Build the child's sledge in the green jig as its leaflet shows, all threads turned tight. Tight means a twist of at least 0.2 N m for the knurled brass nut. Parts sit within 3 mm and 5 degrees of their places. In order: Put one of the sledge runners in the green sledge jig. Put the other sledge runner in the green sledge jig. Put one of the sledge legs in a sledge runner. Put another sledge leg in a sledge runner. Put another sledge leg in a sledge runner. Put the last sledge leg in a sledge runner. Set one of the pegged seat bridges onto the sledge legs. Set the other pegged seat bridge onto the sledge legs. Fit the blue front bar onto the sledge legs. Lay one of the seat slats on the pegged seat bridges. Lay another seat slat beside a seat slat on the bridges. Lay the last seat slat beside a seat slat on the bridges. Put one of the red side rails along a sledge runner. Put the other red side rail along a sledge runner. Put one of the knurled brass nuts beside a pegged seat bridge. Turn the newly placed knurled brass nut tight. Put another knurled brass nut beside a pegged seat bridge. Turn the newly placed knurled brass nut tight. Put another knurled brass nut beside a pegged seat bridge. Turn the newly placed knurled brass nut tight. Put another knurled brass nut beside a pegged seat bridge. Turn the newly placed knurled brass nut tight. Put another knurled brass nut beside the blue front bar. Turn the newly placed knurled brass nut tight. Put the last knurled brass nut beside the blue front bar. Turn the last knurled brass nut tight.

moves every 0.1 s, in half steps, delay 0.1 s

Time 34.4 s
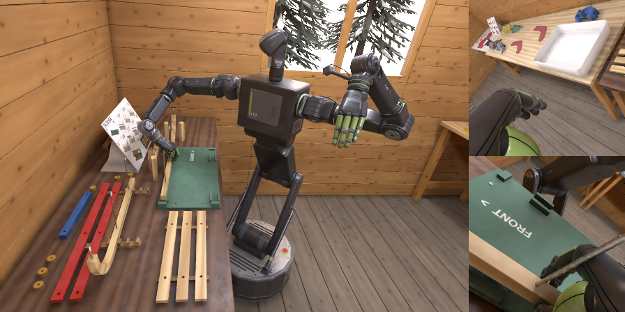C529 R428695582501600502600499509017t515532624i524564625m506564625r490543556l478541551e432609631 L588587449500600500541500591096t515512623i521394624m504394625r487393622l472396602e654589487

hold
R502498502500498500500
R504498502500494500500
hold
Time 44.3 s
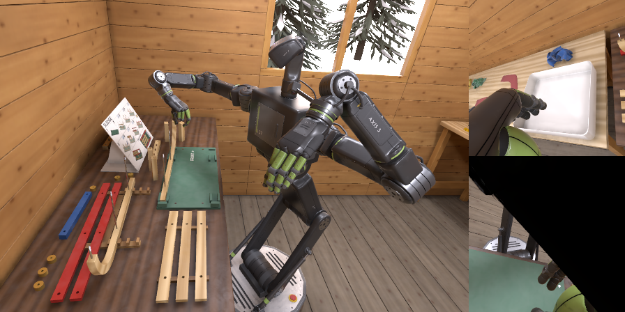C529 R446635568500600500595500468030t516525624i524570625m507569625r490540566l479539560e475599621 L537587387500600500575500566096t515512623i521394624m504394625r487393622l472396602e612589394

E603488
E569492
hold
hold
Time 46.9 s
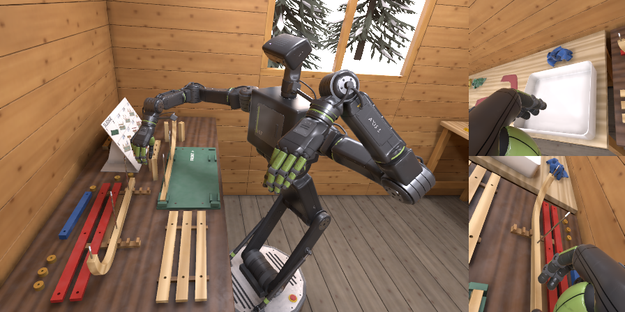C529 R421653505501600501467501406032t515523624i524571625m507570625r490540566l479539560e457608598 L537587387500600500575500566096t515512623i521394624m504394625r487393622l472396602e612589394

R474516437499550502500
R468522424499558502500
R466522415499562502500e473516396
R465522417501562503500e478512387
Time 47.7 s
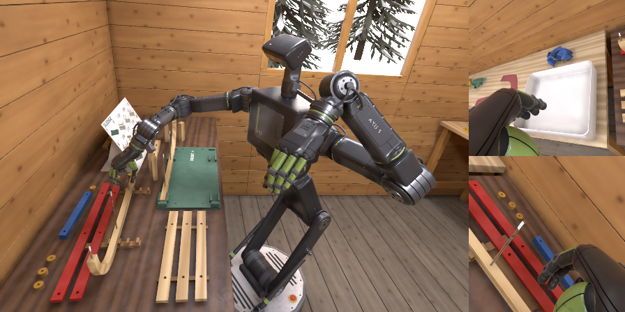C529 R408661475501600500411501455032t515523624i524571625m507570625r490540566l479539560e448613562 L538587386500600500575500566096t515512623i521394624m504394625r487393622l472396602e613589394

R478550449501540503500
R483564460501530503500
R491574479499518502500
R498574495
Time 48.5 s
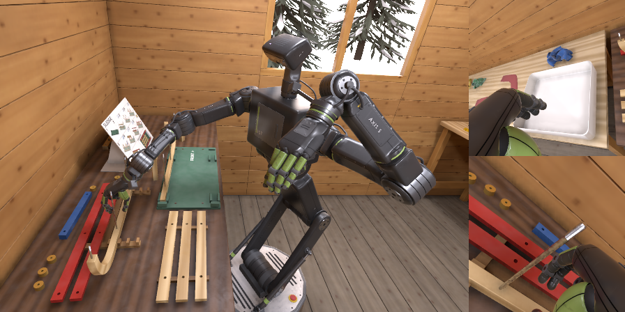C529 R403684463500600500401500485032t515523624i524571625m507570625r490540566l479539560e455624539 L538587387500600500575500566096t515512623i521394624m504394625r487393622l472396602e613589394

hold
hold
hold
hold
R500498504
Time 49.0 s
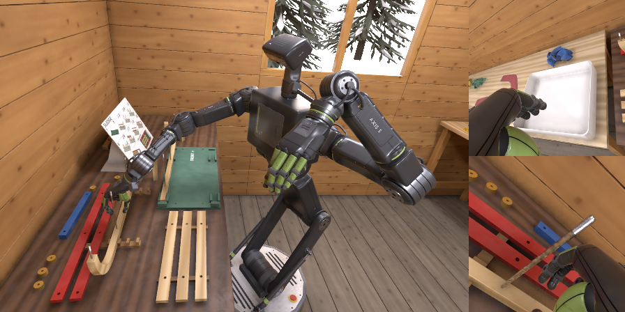C529 R403686463500600500401500485032t515523624i524571625m507570625r490540566l479539560e455625539 L538587387500600500575500566096t515512623i521394624m504394625r487393622l472396602e613589394

R500498506
hold
hold
hold
R503514493
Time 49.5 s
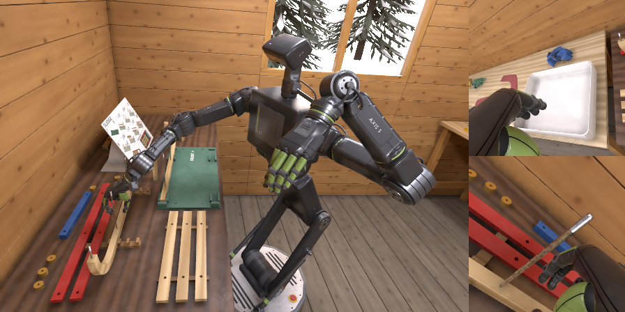C529 R403686463500600500401500485032t515523624i524571625m507570625r490540566l479539560e455625540 L538587387500600500575500566096t515512623i521394624m504394625r487393622l472396602e613589394

R504530484
R505540481
R504542484
R503542486500502500500
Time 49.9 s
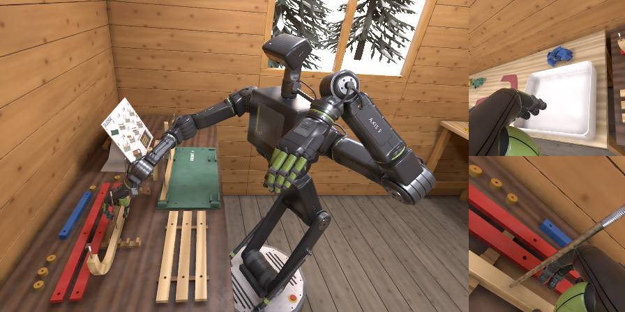C529 R403691460500600500401500485032t515523624i524571625m507570625r490540566l479539560e457627535 L538587387500600500575500566096t515512623i521394624m504394625r487393622l472396602e613589394

R503538491
R503524491
R503512493
R502502494
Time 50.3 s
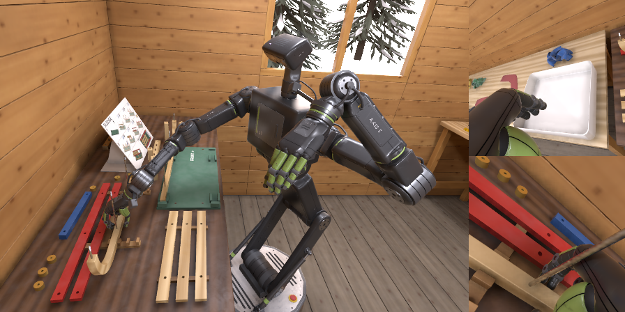C529 R404700457500600500401500486032t515523624i524571625m507570625r490540566l479539560e461630528 L538587387500600500575500566096t515512623i521394624m504394625r487393622l472396602e613589394

hold
R501498503
Rt500505500i500495500m500495500
hold
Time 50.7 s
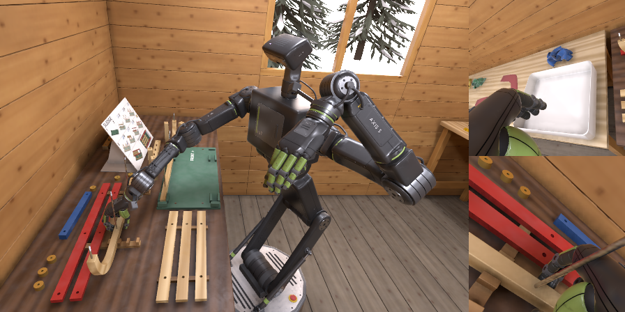C529 R404700456500600500401500486032t515523624i524571625m507570625r490540566l479539560e462630527 L538587387500600500575500566096t515512623i521394624m504394625r487393622l472396602e613589394

Rt500505500i500495500m500495500
Rt500504500i500495500m500495500
Rt500504500i500495500m500495500
Rt500504500i500495500m500498500
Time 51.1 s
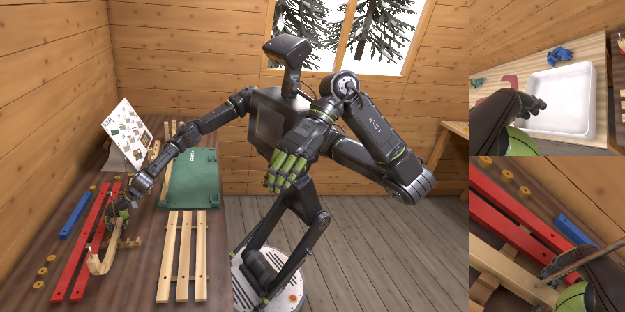C529 R404700456500600500401500486020t515529624i524564626m507564625r490540566l479539560e462630527 L538587387500600500575500566096t515512623i521394624m504394625r487393622l472396602e613589394

Rt500504499i499498499m499498499
Rt501513496i498494498m499494497r500500497l500501498
Rt502521492i498490496m499490495l501500497
Rt502522492i498489496m500489495r500500497l501501497
Rt502522492i498488496m500488495r500500497l501501497
Rr500500497
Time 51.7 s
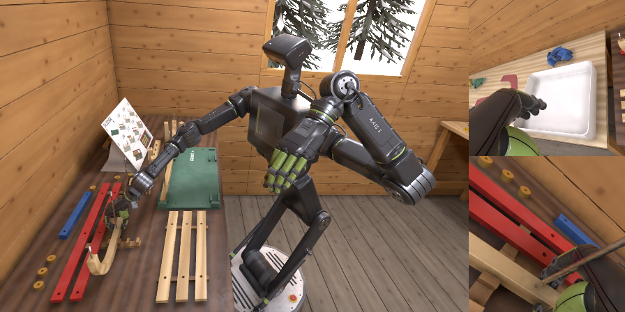C529 R404700456500600500401500486017t515531624i524563625m506563625r490540563l479539557e462631527 L538587387500600500575500566096t515512623i521394624m504394625r487393622l472396602e613589394

Rm499489496r500500497l500500498
Rr500500497l500500498
hold
R501494503r500501497l500501498
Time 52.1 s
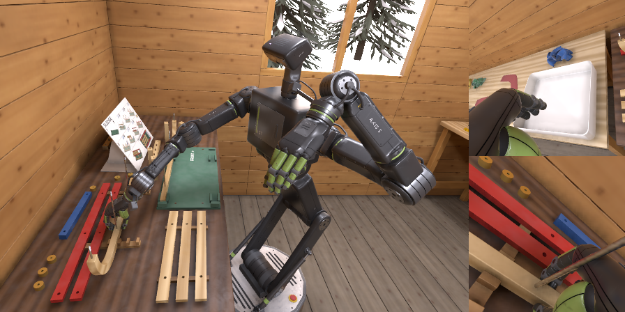C529 R404700456500600500401500486017t515531624i523563625m507563625r490540560l479540554e462631527 L538587387500600500575500566096t515512623i521394624m504394625r487393622l472396602e613589394

R501482503
R501464503e486480508
R499442502r499501499l500501498
R499428502
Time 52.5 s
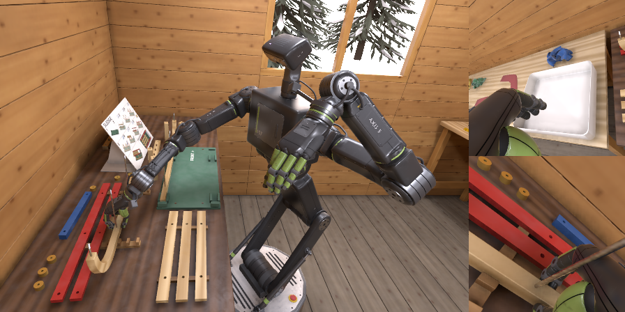C529 R404698456500600500401500486017t515531624i523563625m507563625r490541557l479541552e461629528 L537587387500600500575500566096t515512623i521394624m504394625r487393622l472396602e613589394

R501422503
R501422503r500501499
R501422503
R500424504
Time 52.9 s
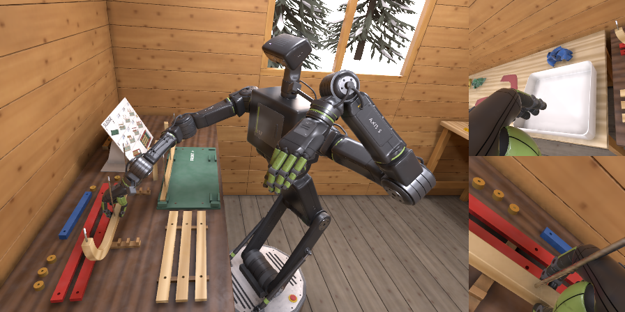C529 R404683456500600500401500486017t515531624i523563625m506563625r490542556l478542551e457623532 L538587387500600500575500566096t515512623i521394624m504394625r487393622l472396602e613589394

R501424503e488462504
R501424503e489458502
R501424503
R501424503
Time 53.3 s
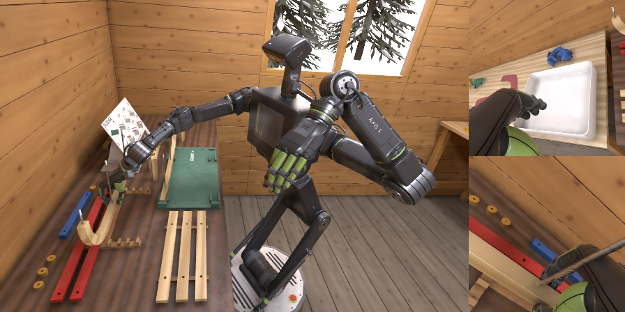C529 R404667456500600500401500486017t515531624i523563625m506563625r490542556l478542551e454615534 L538587387500600500575500566096t515512623i521394624m504394625r487393622l472396602e613589394

R501422503
R500426504
R500430504
R501436503
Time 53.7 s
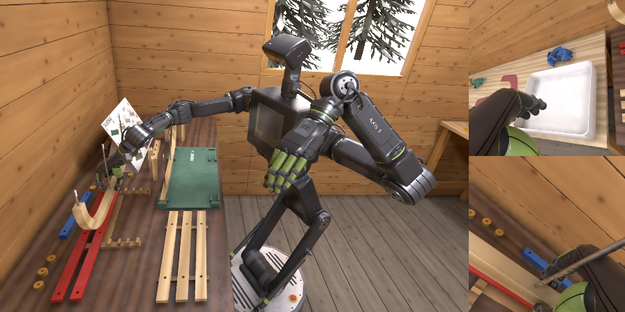C529 R404652456500600500401500486017t515531624i523563625m506563625r490542556l478542551e452609535 L538587387500600500575500566096t515512623i521394624m504394625r487393622l472396602e613589394

R503448503
R503462503
R500478504
hold
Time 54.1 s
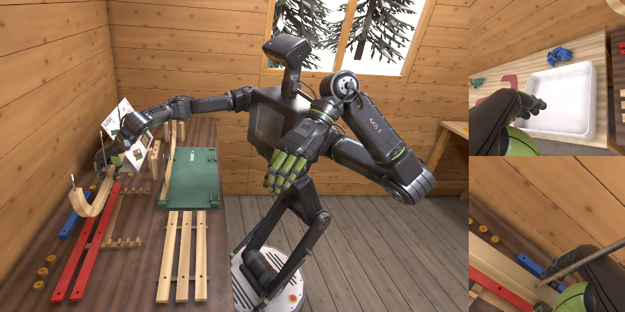C529 R404642456500600500401500486017t515531624i523563625m506563625r490542556l478542551e452604534 L538587387500600500575500566096t515512623i521394624m504394625r487393622l472396602e613589394

R501496503
hold
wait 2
B498499502
Rt501521492m499489495r500501500 B490498508
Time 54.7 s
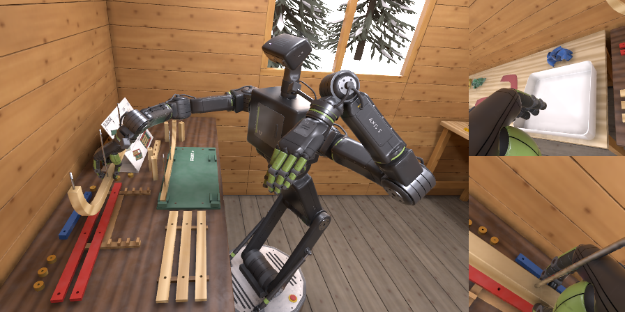C529 R404641456500600500401500486017t515531624i523563625m506563625r490542556l478542551e452604534 L538587387500600500575500566096t515512623i521394624m504394625r487393622l472396602e613589394

B479495517
B467492526
B458489534
B450486540
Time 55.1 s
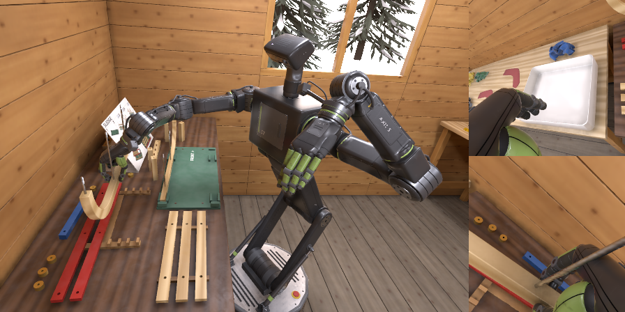C529 R412642454501600500402501481017t515531624i523563625m506563625r490543556l478542551e457604536 L549587391500600501572499569096t515512623i521394624m504394625r487393622l472396602e625589402

B443484545
Ri499489497 B438483549
B436482552
B436481552
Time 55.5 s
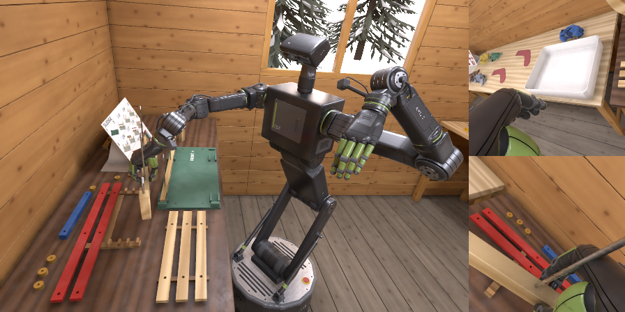C529 R439641454500600500405500469017t515531624i523562625m506562625r490543556l478542551e472604540 L583587409500600500563500578096t515512623i521394624m504394625r487393622l472396602e655589429

B437482551
B442483547
B447485543
B454487538
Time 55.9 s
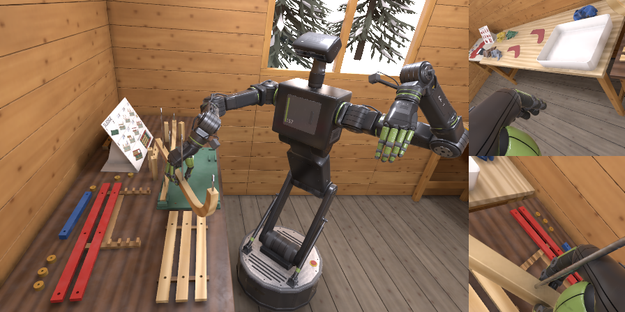C529 R469641457500600500411500455017t514531624i524562625m506563625r490543556l478542551e488604546 L618587435499600500550500586096t515512623i521394624m504394625r487393622l472396602e686589465

B462490531
B472493522
B484496513
hold
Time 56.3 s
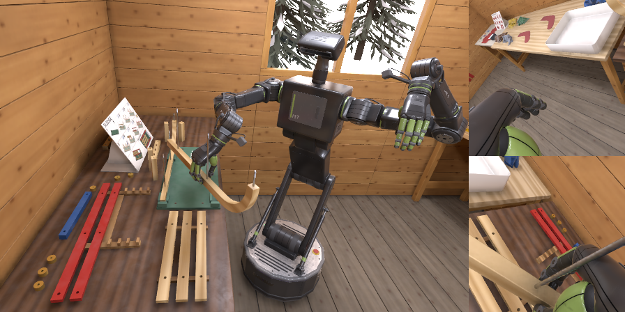C529 R487641462500600500416500446017t514531624i524562625m506563625r490543556l478542551e498604551 L637587453499600500542501591096t515512623i521394624m504394625r487393622l472396602e702589489

hold
hold
hold
hold
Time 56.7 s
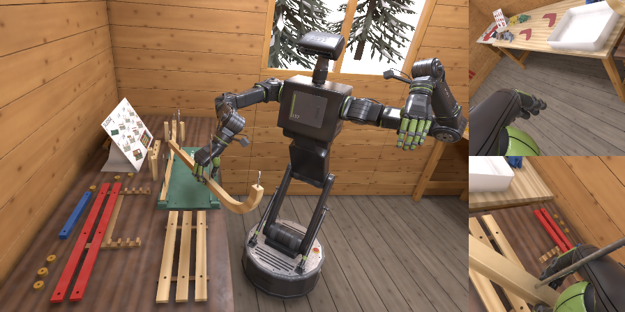C529 R488642461500600500416500446017t514531624i524562626m506563625r490543556l478542551e499604552 L638587453500600500541500591096t515512623i521394624m504394625r487393622l472396602e704589491

hold
hold
hold
hold
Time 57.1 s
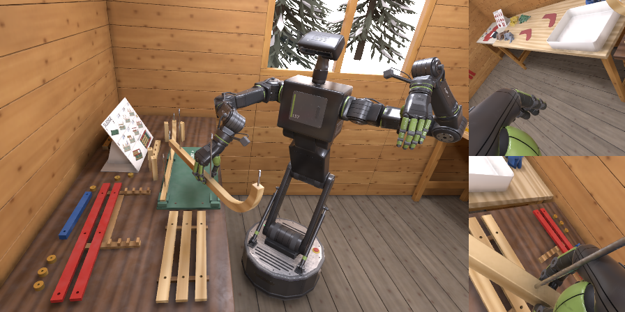C529 R488641462500600500416500446017t514531624i524562626m506563625r490543556l478542551e499604552 L639587454500600500541500591096t515512623i521394624m504394625r487393622l472396602e704589492

L499498501 E496501
E477503
L501496507 E446508
E412513
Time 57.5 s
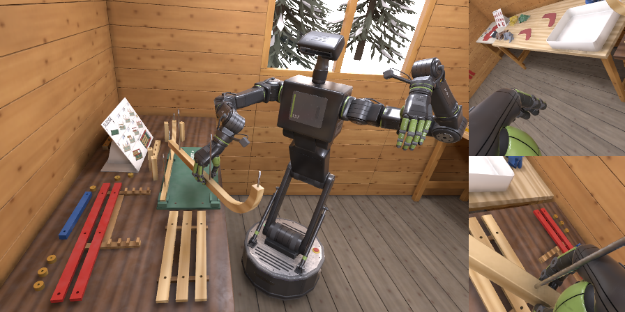C529 R488642461500600500416500446017t514531624i524562625m506563625r490543556l478542551e499604552 L638587454500600500541500591096t515512623i521394624m504394625r487393622l472396602e704589492

E384517
E370519
E372519
E391516
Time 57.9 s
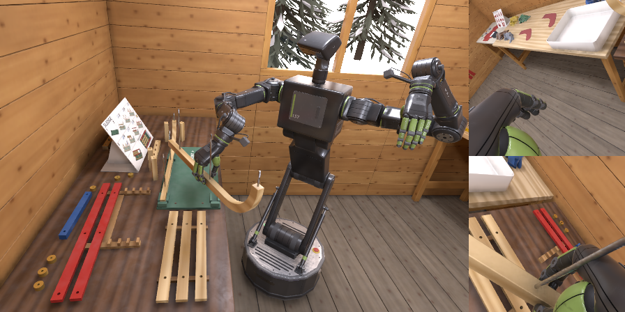C529 R488641461500600500416500446017t514531624i524562625m506563625r490543556l478542551e499604552 L639587454500600500541500591096t515512623i521394624m504394625r487393622l472396602e704589492

E424511
hold
hold
hold
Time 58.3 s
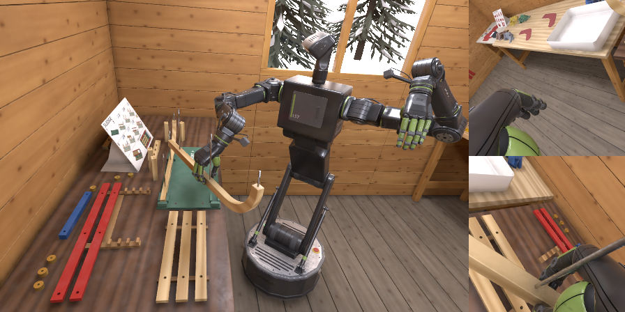C529 R488641461500600500416500446017t514531624i524562625m506563625r490543556l478542551e499604552 L638587454500600500541500591096t515512623i521394624m504394625r487393622l472396602e704589492

hold
hold
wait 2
R500480506
R499466510500496500500
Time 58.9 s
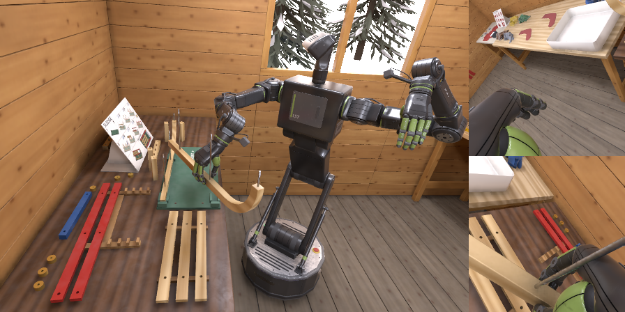C529 R488642461500600500416500446017t514531624i524562625m506563625r490543556l478542551e499604552 L638587454500600500541500591096t515512623i521394624m504394625r487393622l472396602e704589492

R498470530500484500500
R498490556500470500500
R497508574500458500500
R498520584500452498500
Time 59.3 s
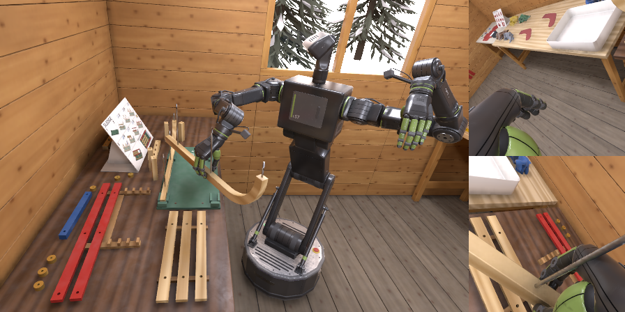C529 R488638467500600500423500437017t515531624i524562626m506562625r490543556l478542551e493603559 L639587454500600500541500591096t515512623i521394624m504394625r487393622l472396602e704589492

R500524586500450498500
R500526586500448498500e457518603
R500524586500448498500e466512605
R500524586502448498500e475512600
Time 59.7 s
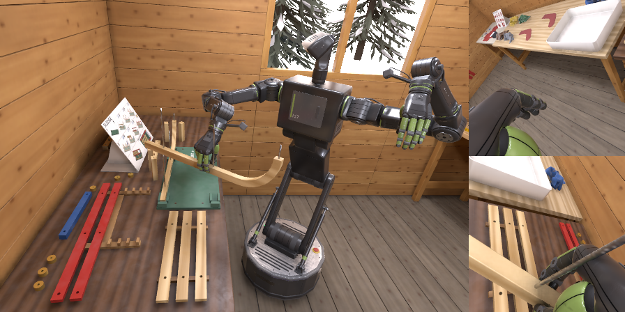C529 R488643484500600499450500413017t514531624i524562626m506563625r490543556l478542551e482609580 L638587454500600500541500591096t515512623i521394624m504394625r487393622l472396602e704589492

R500524586502448498500e483510595
R500526586500448498500e489504593
R498526586500448498500
R498524586500448498500
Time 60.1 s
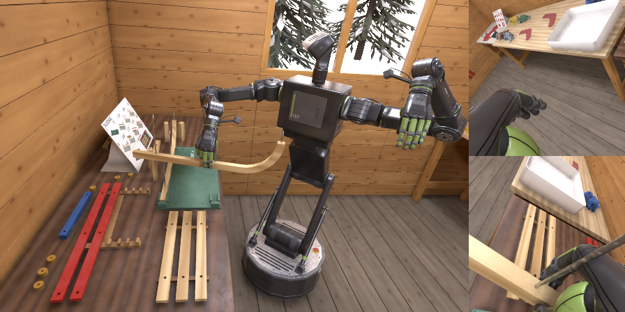C529 R488649502501600500486500401017t514531624i524562626m506563625r490543556l478542551e477611601 L638587454500600500541500591096t515512623i521394624m504394625r487393622l472396602e704589492

R500524586500448498500
R500524586500448498500
R500524586500448498500
R498524584500448500500
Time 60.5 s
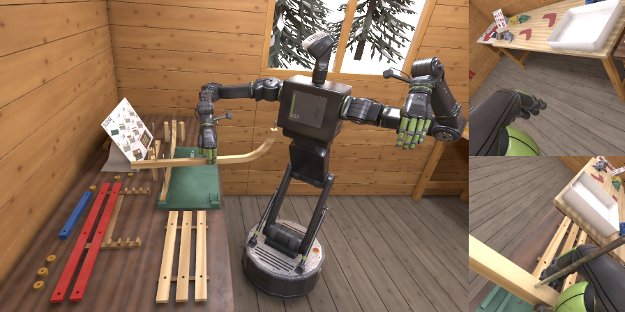C529 R487655520501600501524500403017t514531624i524562626m506563625r490543556l478542551e478610618 L638587454500600500541500591096t515512623i521394624m504394625r487393622l472396602e704589492

R500526584500450500500
R500526584502450498500
R500526586502448498500
R500524584502448498500
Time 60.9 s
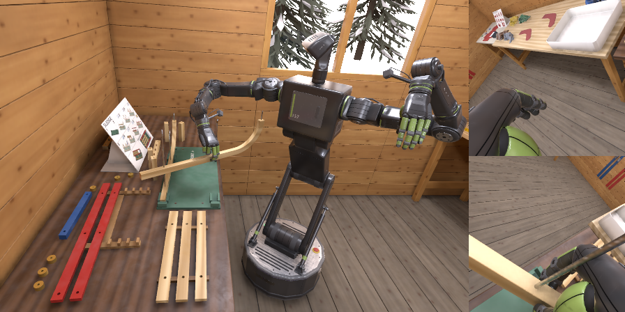C529 R487662538501600501558500419017t514531624i524562626m506563625r490543556l478542551e480609630 L638587454500600500541500591096t515512623i521394624m504394625r487393622l472396602e704589492

R500524584500450500500
R500524584500450500500
R500526586502448498500
R502526586502448498500
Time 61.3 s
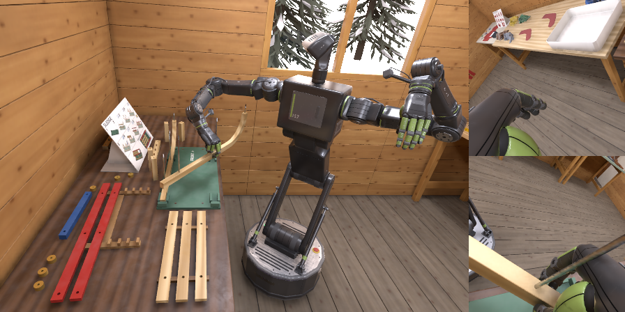C529 R486668556500600501584500446017t514531624i524562626m506563625r490543556l478542551e482607637 L638587454500600500541500591096t515512623i521394624m504394625r487393622l472396602e704589491

R502526586502448500500
R500524584502450500500
R500524582502450500500
R502526578500452500500t503521493i498489496
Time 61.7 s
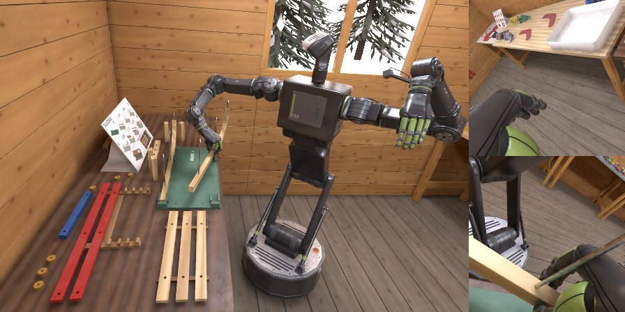C529 R486674574500600502598500481017t514531624i524562626m506563625r490543556l478542551e484605641 L638587454500600500541500591096t515512623i521394624m504394625r487393622l472396602e704589491

R503530562500462500500
R503532544502474500500
R502530522502488500500
R501526508500496500500
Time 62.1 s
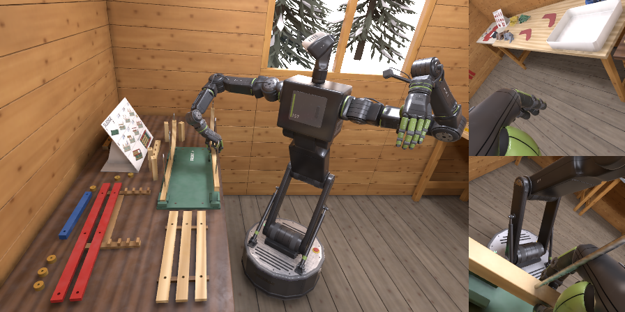C529 R486681587500600502600500509017t514531624i523562625m506563625r490543556l478542551e485604644 L638587454500600500541500591096t515512623i521394624m504394625r487393622l472396602e704589491

R500518502
R502512500
R502508500
R502508502
